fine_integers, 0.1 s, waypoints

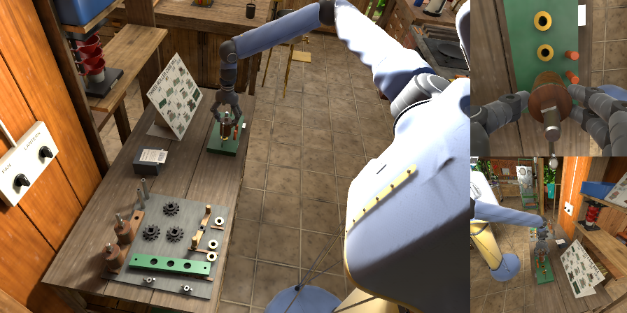R 726 -539 157, -2 2 -100, -100 -1 2, 48, tips 0 -35 176, 15 34 178, -15 36 178. Base. Camera 396 560 1116, 16 -67 -73, -95 -31 7
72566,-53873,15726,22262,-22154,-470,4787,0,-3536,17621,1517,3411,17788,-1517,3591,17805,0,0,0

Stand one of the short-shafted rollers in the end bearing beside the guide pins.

72651,-53899,15980,22229,-22169,-443,3338,0,-691,16642,1517,1255,17200,-1517,1209,17181,7,77,7
